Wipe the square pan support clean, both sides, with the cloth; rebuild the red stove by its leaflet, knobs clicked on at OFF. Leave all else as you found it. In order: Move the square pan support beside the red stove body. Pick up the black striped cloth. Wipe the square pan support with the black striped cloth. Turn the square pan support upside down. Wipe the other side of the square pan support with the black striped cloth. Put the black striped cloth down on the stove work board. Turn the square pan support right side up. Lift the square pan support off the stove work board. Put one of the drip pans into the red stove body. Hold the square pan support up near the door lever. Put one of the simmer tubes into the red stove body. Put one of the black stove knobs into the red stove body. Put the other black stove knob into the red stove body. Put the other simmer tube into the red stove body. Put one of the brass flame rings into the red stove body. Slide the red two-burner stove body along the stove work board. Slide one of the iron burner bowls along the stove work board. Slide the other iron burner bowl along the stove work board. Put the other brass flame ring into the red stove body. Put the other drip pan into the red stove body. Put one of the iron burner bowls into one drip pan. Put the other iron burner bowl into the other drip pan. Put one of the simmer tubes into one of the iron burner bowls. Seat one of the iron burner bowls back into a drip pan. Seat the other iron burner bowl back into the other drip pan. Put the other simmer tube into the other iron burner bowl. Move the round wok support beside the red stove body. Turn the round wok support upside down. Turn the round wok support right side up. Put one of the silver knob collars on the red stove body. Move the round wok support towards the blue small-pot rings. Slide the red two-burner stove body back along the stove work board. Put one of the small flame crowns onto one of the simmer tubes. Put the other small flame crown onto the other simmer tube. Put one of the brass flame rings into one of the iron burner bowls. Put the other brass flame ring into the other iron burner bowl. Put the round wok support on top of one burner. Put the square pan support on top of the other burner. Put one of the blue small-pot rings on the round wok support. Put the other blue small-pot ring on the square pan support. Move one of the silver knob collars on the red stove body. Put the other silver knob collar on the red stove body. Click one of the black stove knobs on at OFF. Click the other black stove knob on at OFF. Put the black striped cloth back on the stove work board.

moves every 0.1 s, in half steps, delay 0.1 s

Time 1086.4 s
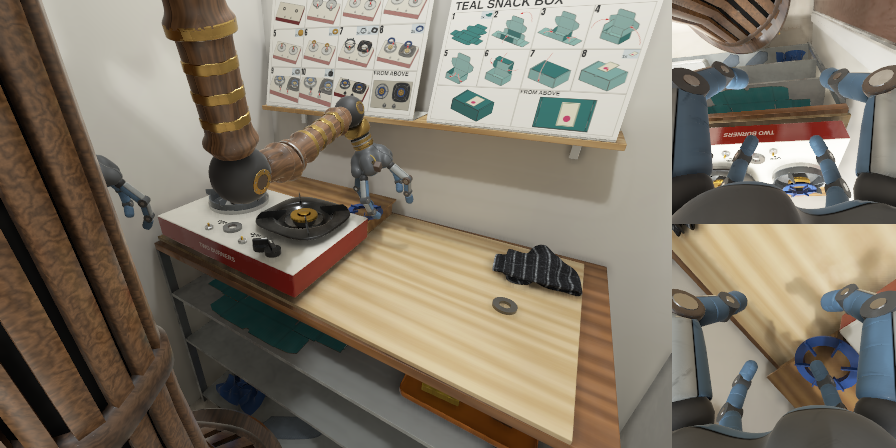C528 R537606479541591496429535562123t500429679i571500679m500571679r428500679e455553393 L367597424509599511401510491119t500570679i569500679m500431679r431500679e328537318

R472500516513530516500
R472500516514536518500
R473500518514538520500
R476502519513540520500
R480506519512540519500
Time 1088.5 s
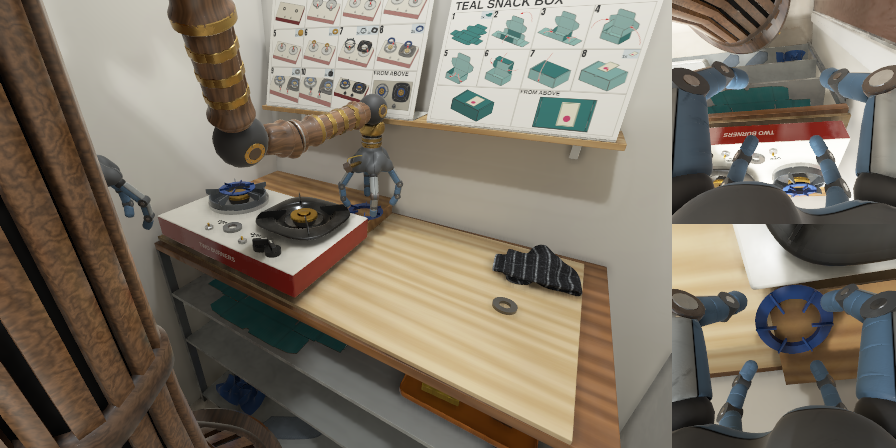C528 R525613493501600503495497600123t500429679i571500679m500571679r428500679e450544417 L367597425509599511401510491119t500570679i569500679m500431679r431500679e328537318

R486506512499486498500
R490504507500490500500
R496504502
R499506498
R499510498
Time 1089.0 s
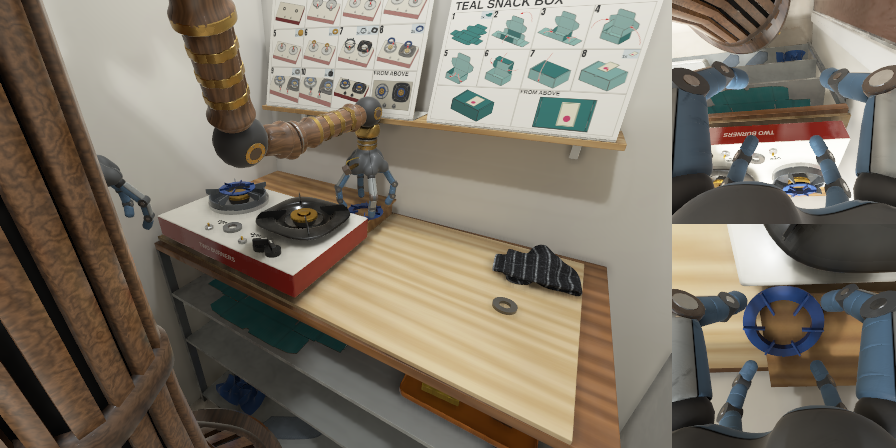C528 R522615496502600503485497599123t500429679i571500679m500571679r428500679e450544417 L367597425509599511401510491119t500570679i569500679m500431679r431500679e328537318

R499514498
R499516498
R499516498
R499512498
R499506498
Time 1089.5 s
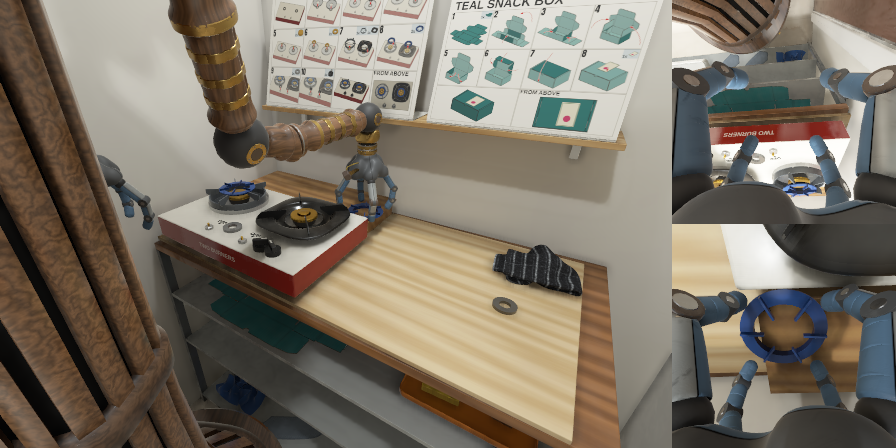C528 R522619496502600503485497599123t500429679i571500679m500571679r428500679e451545417 L367597425509599511401510491119t500570679i569500679m500431679r431500679e328537318

hold
hold
Rt500505500i495500500m500495500r505500499
hold
Rt500505500m500495500r505500500
R499500498t500499500i500499500m500495500r505500500
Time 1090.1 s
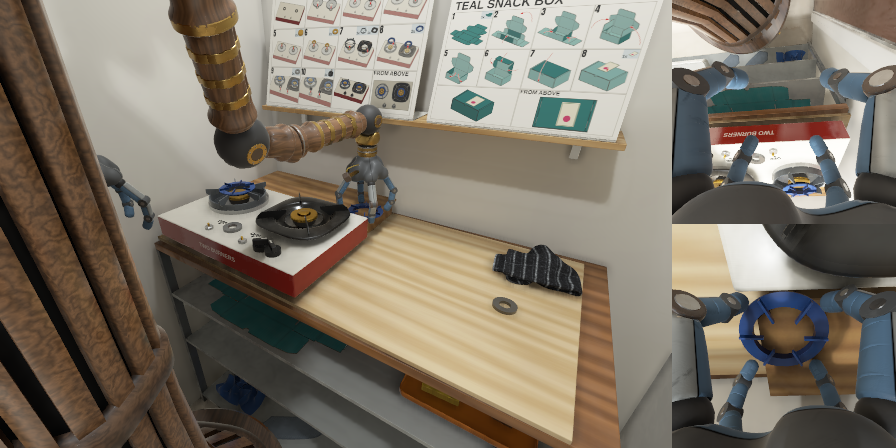C528 R522620496502600503485497599117t500432679i569500679m500568679r431500679e451545417 L367597425509599511401510491119t500570679i569500679m500431679r431500679e328537318

Ri501500500m500495500r505500500
Rm501500500r505500500
Rr505500500
Rt500502500i497500500m500497500r503500500
Rt500507499i490500499m500489498r509500498
Rt500512498i483500498m500483497r515500497
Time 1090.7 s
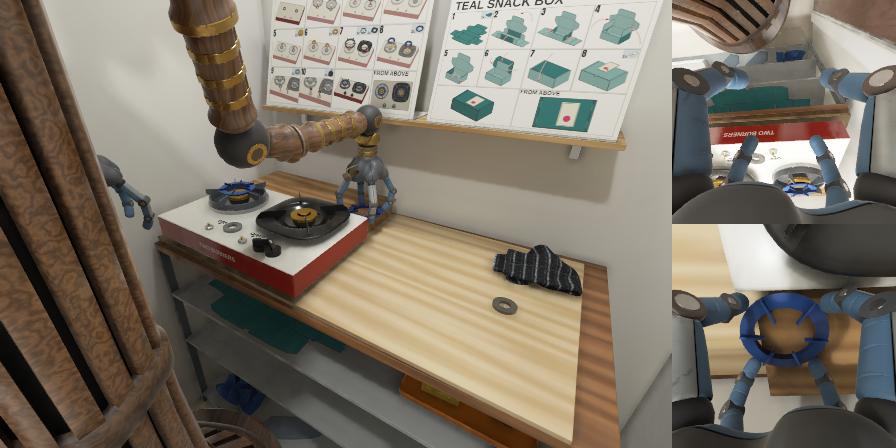C528 R522620496502600503485497599113t500432679i569500678m500564679r437500679e451545417 L367597425509599511401510491119t500570679i569500679m500431679r431500679e328537318

Rt500512498i481500498m500482497r517500497
Rm500484497
hold
Rr515500497
hold
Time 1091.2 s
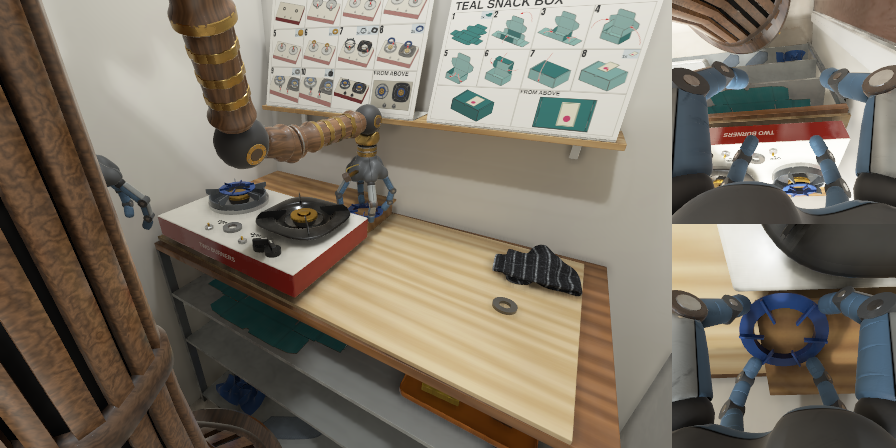C528 R522620496502600504485497599107t500434679i567500679m500561678r439500678e451545416 L367597425509599511401510491119t500570679i569500679m500431679r431500679e328537318

hold
R499500498
R501496497i483499498m500489499
R500488496498498501500
R497476495i483497497m501490499r509499499
R492462493501496497500e489500497
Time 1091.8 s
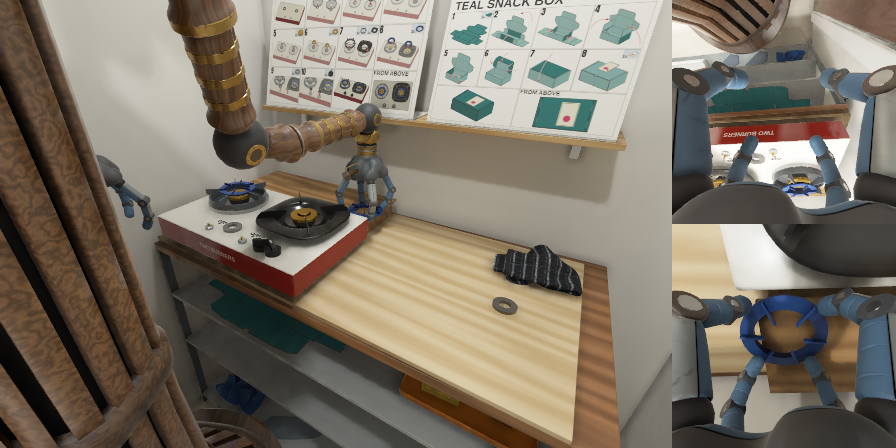C528 R522618496502600504484497599103t500435678i565502679m499558678r444500677e451545416 L367597425509599511401510491119t500570679i569500679m500431679r431500679e328537318

R486450487503492496500i484496497m503490497
R474444480501486497500
R464442473501480497500
R450448467502472499500
R438456462499466498500
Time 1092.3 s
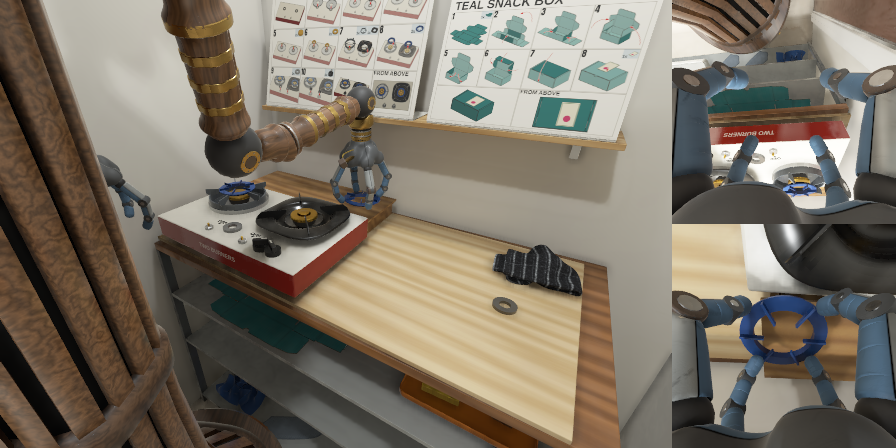C528 R517606492504600505474496596103t500435678i564501678m500558678r444500678e448548409 L367597425509599511401510491119t500570679i569500679m500431679r431500679e328537318

R427464459497462499500
R416472455496458500500i486496498m502490498
R413482452495456503500
R414490450493456504500
R416498451493458504500
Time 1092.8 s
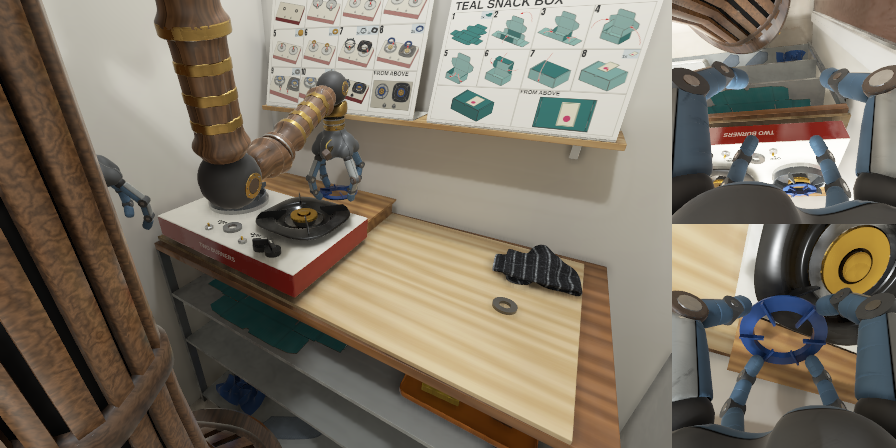C528 R497597481504600505441498581103t500435678i564500678m501558678r444499678e452555386 L367597425509599511401510491119t500570679i569500679m500431679r431500679e328537318

R420502453494462505500
R432506459494468505500
R444506466494478505500
R459506476496488505500i486496497m500490498
R474506484
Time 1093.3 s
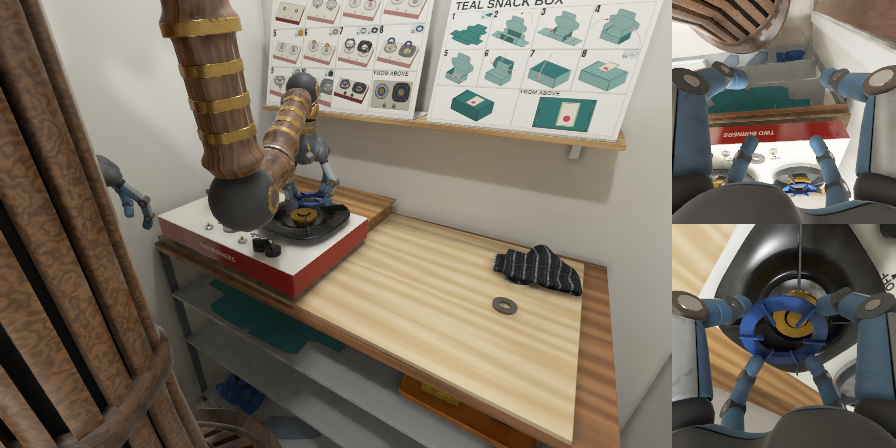C528 R478597470501600501419500559103t500435678i564499678m502558678r444499678e462556370 L367597425509599511401510491119t500570679i569500679m500431679r431500679e328537318

R487502491
hold
hold
hold
hold
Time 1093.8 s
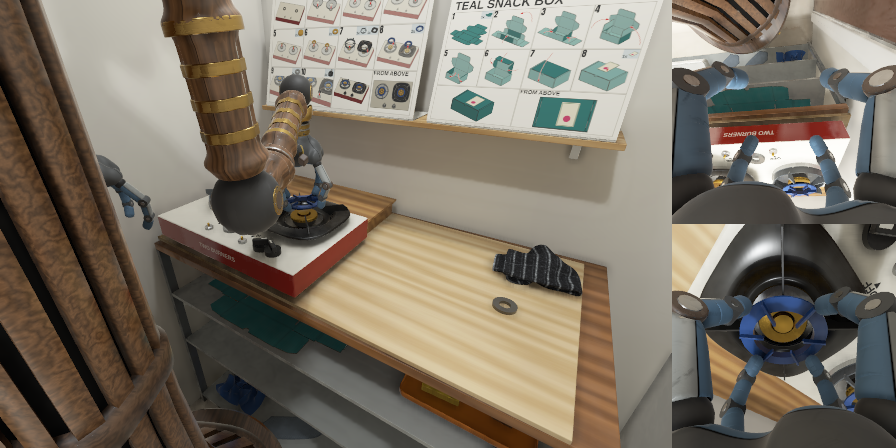C528 R474598468500600500418500557103t500435678i564498678m501558678r443499678e464556368 L367597425509599511401510491119t500570679i569500679m500431679r431500679e328537318

R501500497503498501500i486498498m499490498r509499498
R500500496504498500500
R500500496507500501500
R498502496511500503500e529498474
R501504497511500503500
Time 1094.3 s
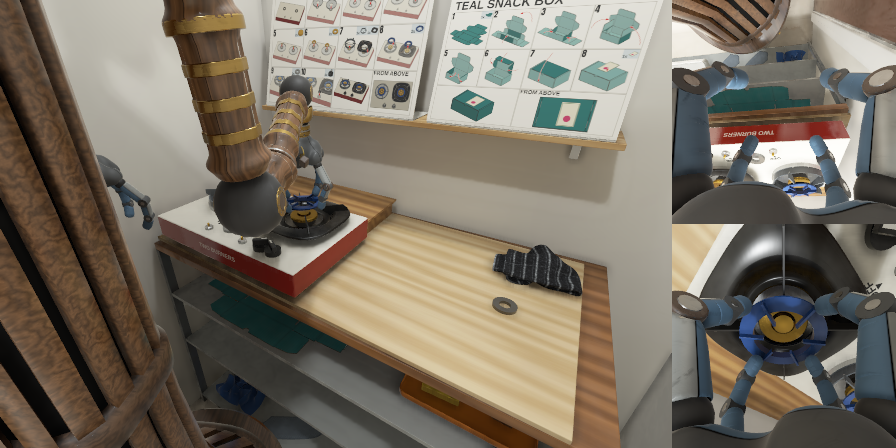C528 R474598468499600503417498556102t500435678i564499678m500557678r443499678e466556366 L367597425509599511401510491119t500570679i569500679m500431679r431500679e328537318

R499502498511500503500
R498500496510500502500
R498500496507500501500
R498502496
R499502498
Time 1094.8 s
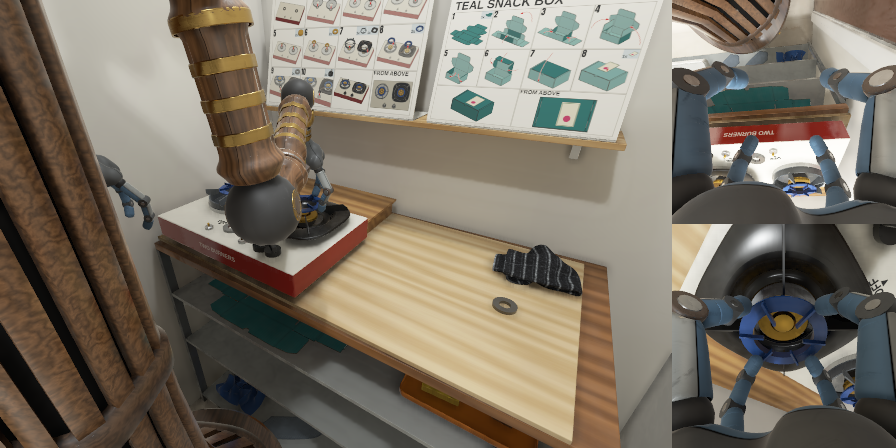C528 R474599468497599512418491556102t500435678i564499678m500557678r443499678e472555359 L367597425509599511401510491119t500570679i569500679m500431679r431500679e328537318

R499506498
R499510498
R499510498
R499508498
R499506498
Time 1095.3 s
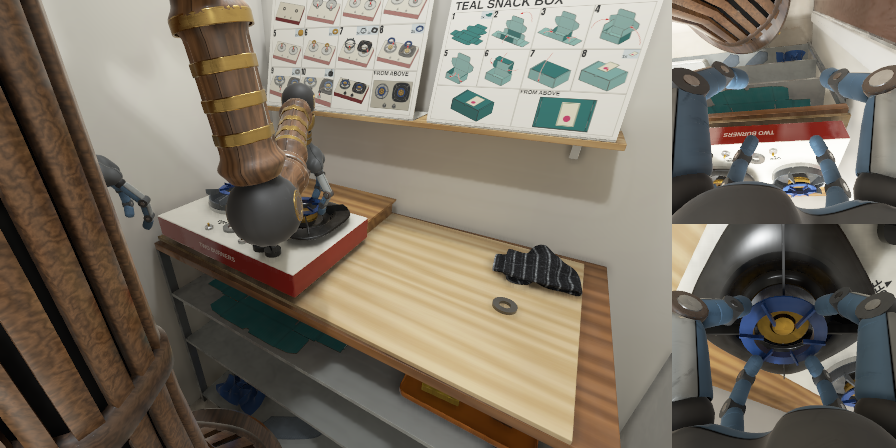C528 R474602468497599512418491556102t500435678i564499678m500557678r443499678e473555358 L367597425509599511401510491119t500570679i569500679m500431679r431500679e328537318

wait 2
R499500498t500507499i490498498m500493498r508500498
Rt500502500i497499500m500498500r503500500
Rt500499500i501500500m500501500r499500500
Rt500499500i501500500
Rt500498500i502500500m500502500r497500500
Rt500497500i502500500m500503500r497500500
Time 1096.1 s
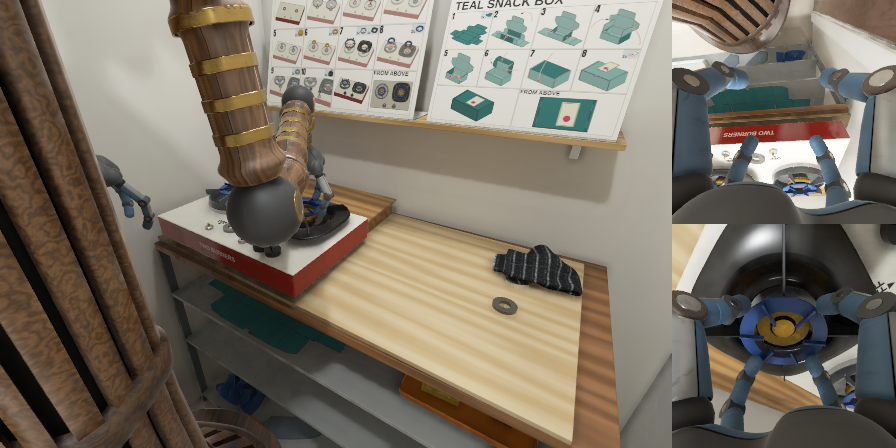C528 R474603468497599512418491556105t500434678i565499678m500558678r442499678e473555358 L367597425509599511401510491119t500570679i569500679m500431679r431500679e328537318

Rt500494500i506500500m500508500r491500500
Rm500511500r486501500
Rt500498500r485501500
Ri502501500m500506500r493501500
R499496498r499500500
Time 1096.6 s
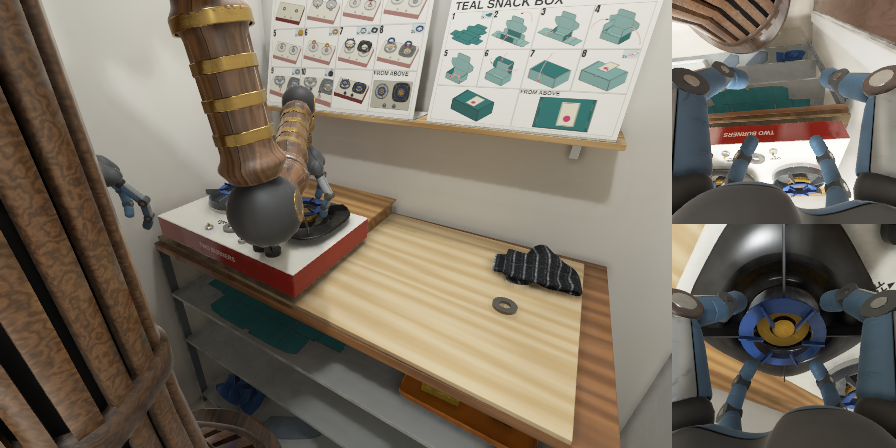C528 R474603468497599512418491556121t500429678i571499678m500569678r427500678e473555358 L367597425509599511401510491119t500570679i569500679m500431679r431500679e328537318

R498488496i500501501r502500501
R498478496
R499474498
R497476499r501500500
R488484499
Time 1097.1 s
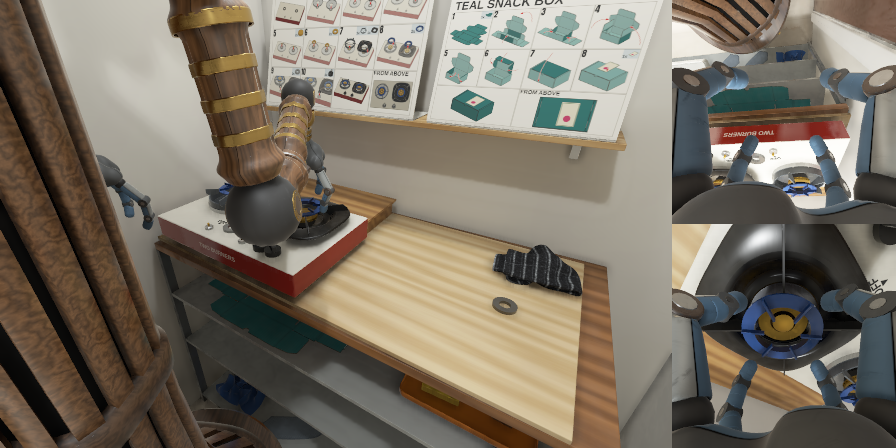C528 R474599468497599512418491556122t500429678i571500679m500571678r428500679e472555358 L367597425509599511401510491119t500570679i569500679m500431679r431500679e328537318

R478490496
R459492494
R443492493502500499500
R426492491
R416492489502498499500e508498498
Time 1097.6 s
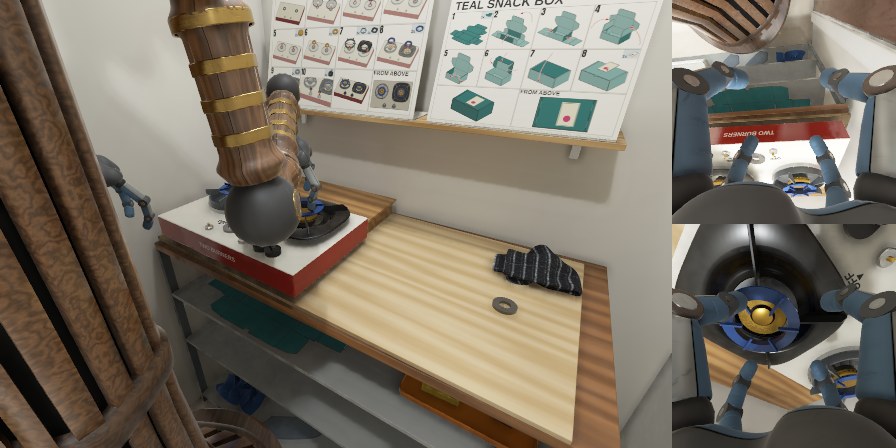C528 R464596467498599513418491556122t500429678i571500679m500571678r429500679e472555358 L367597425509599511401510491119t500570679i569500679m500431679r431500679e328537318

R413492488502498499500
R411496489
R412500486
R412502486
R422502488
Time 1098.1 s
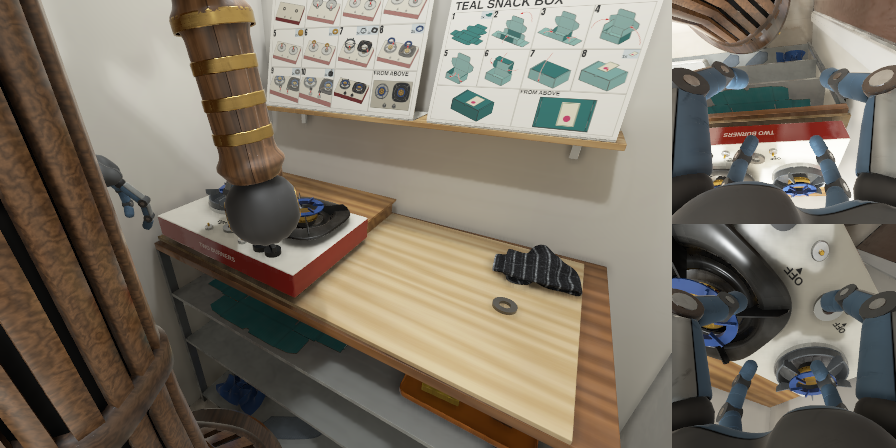C528 R441595464499599514417491555122t500429678i571500679m500571678r429500679e472555359 L367597425509599511401510491119t500570679i569500679m500431679r431500679e328537319

R435504488
R455502491
R472500494
R487498496
hold
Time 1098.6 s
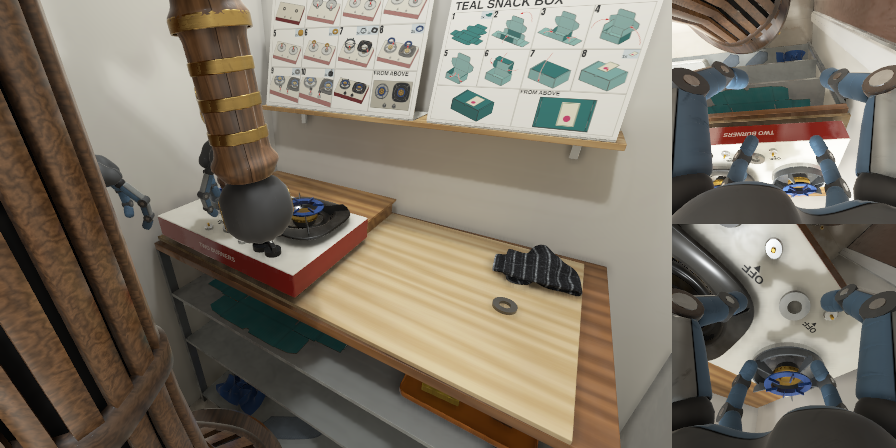C528 R427596462498599514417491555122t500429678i571500679m500571678r429500679e469556361 L367597425509599511401510491119t500570679i569500679m500431679r431500679e328537319

hold
R500500500
Ri501500500m500501501
Rt500494502i511500501m500506502r489500501
Rt500482504i531500500m500518503r469500500
Rt500472502i550500493m500529501r450500493
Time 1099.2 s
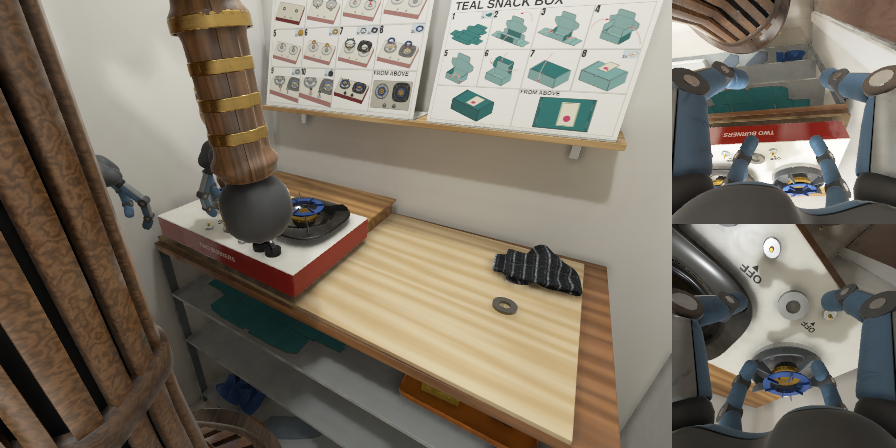C528 R427596462498599514417491555126t500427679i574500679m500573679r426500680e469556361 L367597425509599511401510491119t500570679i569500679m500431679r431500679e328537318

Rt500471498i553500484m500531498r447500484
Rt500480497i538500483r462500483
Rt500489498i524500485r477500486
Ri514500490r487500490
Rt500499500r493500494
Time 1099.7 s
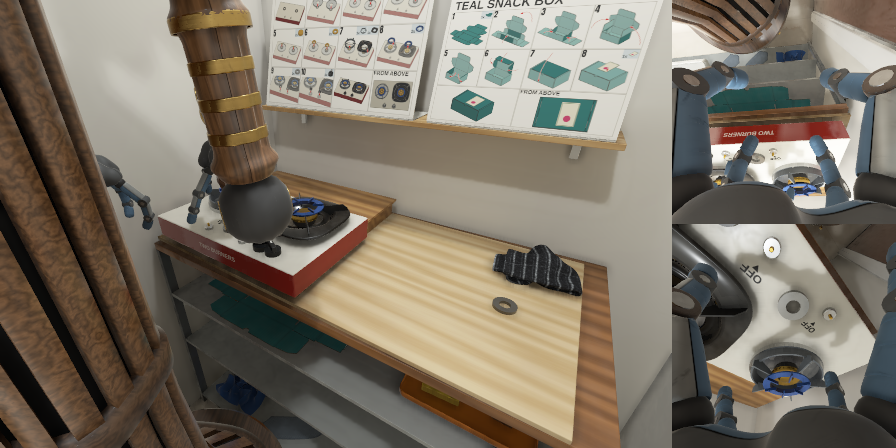C528 R427596462498599514417491555195t500391679i638500663m500609679r361500663e469556361 L367597425509599511401510491119t500570679i569500679m500431679r431500679e328537318

Rt500508500m500497500
Rt500513500m500491500
Rt500511500m500488500
R498500496t500508500m500489500
R495500496t500506500m500489500
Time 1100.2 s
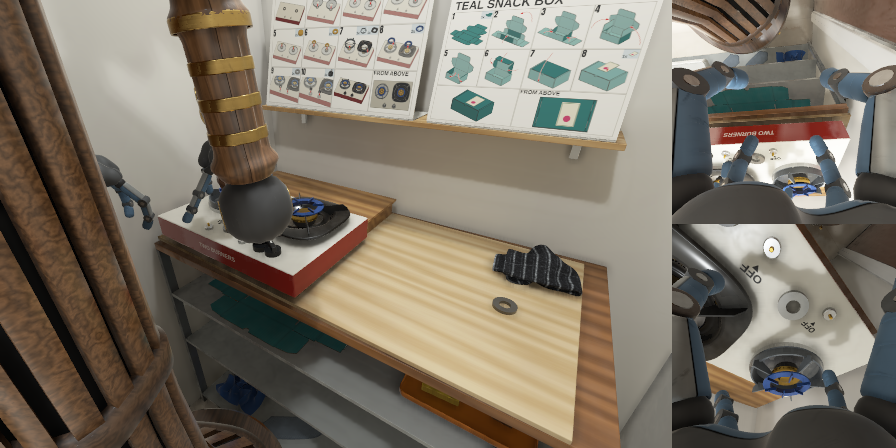C528 R427596462498599514417491555179t500401679i646500657m500600679r357500661e469556361 L367597425509599511401510491119t500570679i569500679m500431679r431500679e328537318

R495502496497500499500t500505500m500489500
Rt500505500m500489500
R496502497t500506500m500489500
R495502496t500507500m500489500
R497502495497500499500t500508500m500489500
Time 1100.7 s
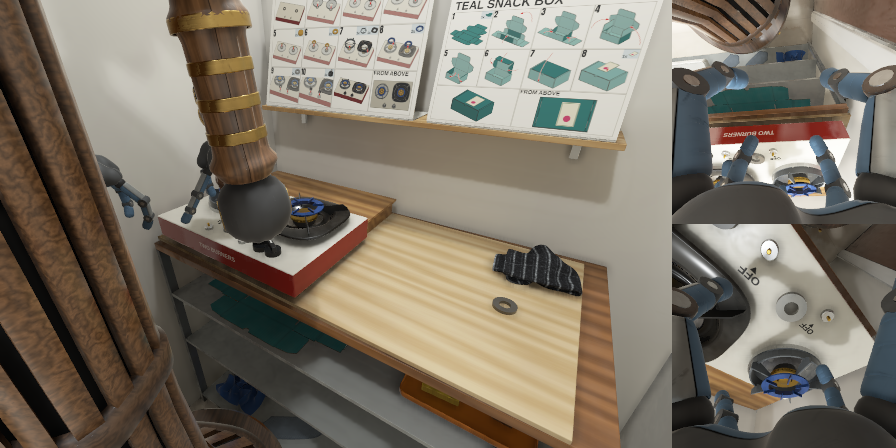C528 R426597462498599513417492555153t500411679i646500657m500583679r357500661e468556362 L367597425509599511401510491119t500570679i569500679m500431679r431500679e328537318

R497500495t500508500m500488500
R495502496t500508500m500488500
R495502496t500508500m500488500
R497502495497500499500t500508500m500488500
R495500496t500508500m500488500
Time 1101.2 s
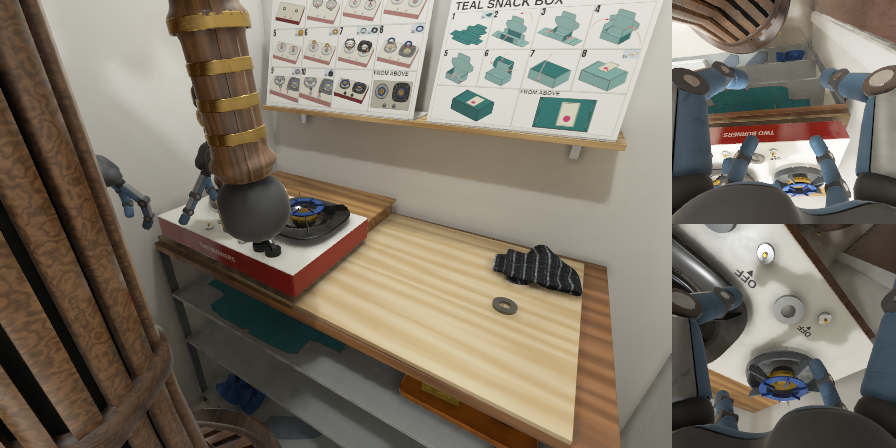C528 R425598461499599511417493556123t500424679i646500657m500566679r357500661e468556362 L367597425509599511401510491119t500570679i569500679m500431679r431500679e328537318

R496500497t500510500m500488500
R496502497t500511500m500487500
R495502496498500501500t500512499m500487495
R495502496497500499500t500513500m500489492
R496506497497500499500t500513500m500496497
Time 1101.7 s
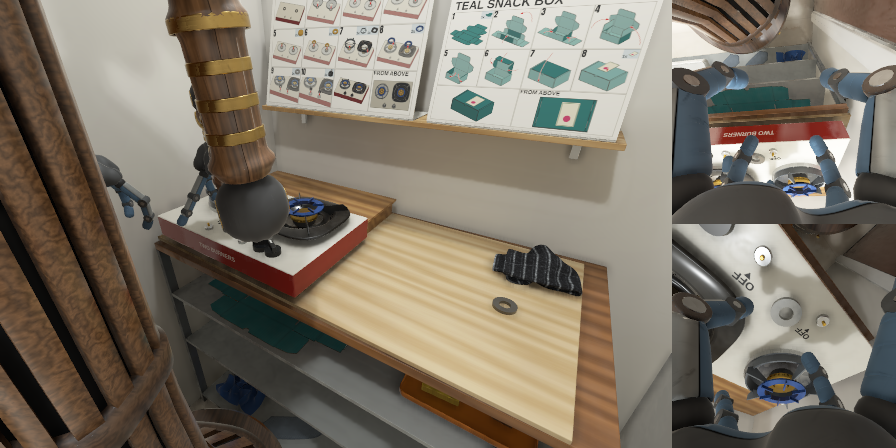C528 R424598460499600509417494556087t500439679i646500657m500547678r357500661e467556363 L367597425509599511401510491119t500570679i569500679m500431679r431500679e328537318

R496510497496500500500t500512497m500498496
R499512498495500498500t500510493m500500499
R500516500493500499500t500508497i498500502m500486493r498500498
R500518500493500499500t500503498i499500500m500499499r497500497
R501520497493500499500t500505498m500495498
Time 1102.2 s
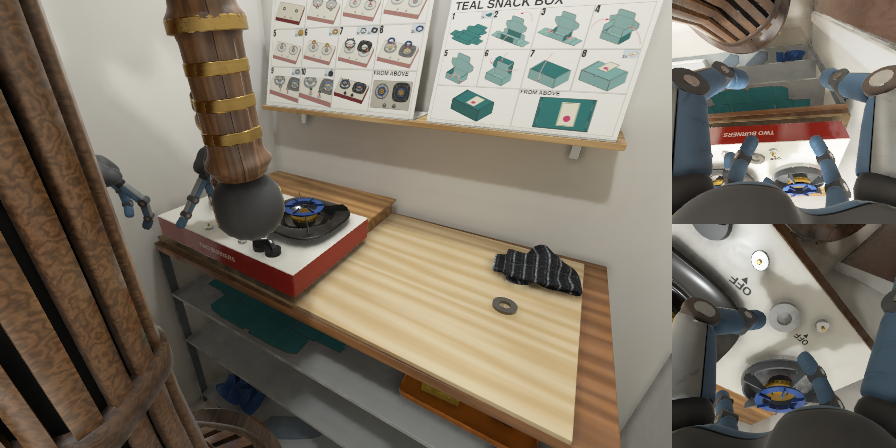C528 R424601460500600505417497556060t500458674i646500658m500538671r358500661e465556364 L367597425509599511401510491119t500570679i569500679m500431679r431500679e328537318

R501522497496500500500t500513494i498500502m500488494r499500499
R499526498497500499500t500499500i504500497m500502500r496500496
R499526498t500503498i503500498m500497498r498500498
R500524500t500494500i505500496m500511504r495500496
R502516499500500500500i503500497
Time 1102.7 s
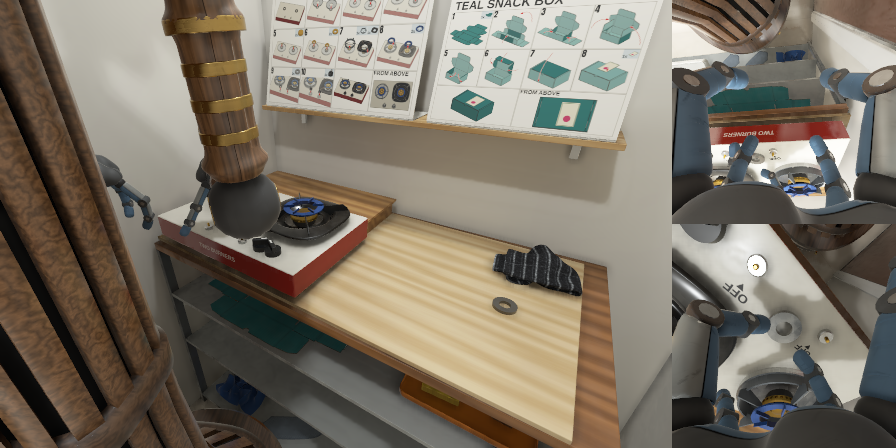C528 R424608460501600500417500556048t500464672i643500660m500532668r360500663e463556365 L367597425509599511401510491119t500570679i569500679m500431679r431500679e328537318

R501510497
Rt500498500r496500496
R499500498i503500497
Ri504500496r497500497
Rr497500497
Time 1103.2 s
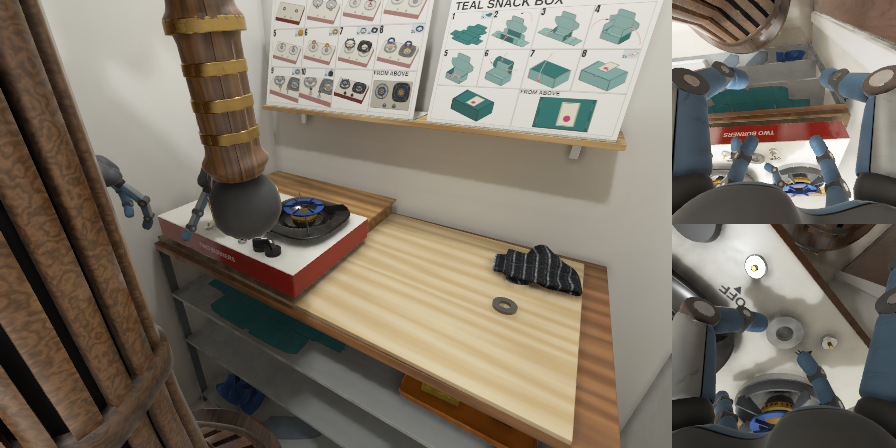C528 R424611460501600500417500556059t500460671i643500660m500539670r357500660e464556365 L367597425509599511401510491119t500570679i569500679m500431679r431500679e328537318

R499500498
R499506498
R499512498r497500497
R500520500499500503500
R502524499
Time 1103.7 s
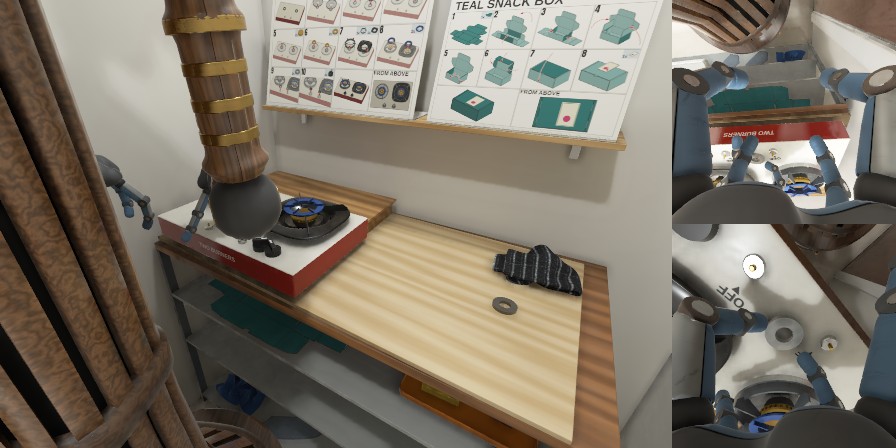C528 R424612460501600500417500556060t500460671i643500660m500539670r358500661e464556365 L367597425509599511401510491119t500570679i569500679m500431679r431500679e328537318

R501520497r497500497
R499512498
R499508498r497500497
Rt500502499i503500497m500497496r494500495
Rt500505494m500495493
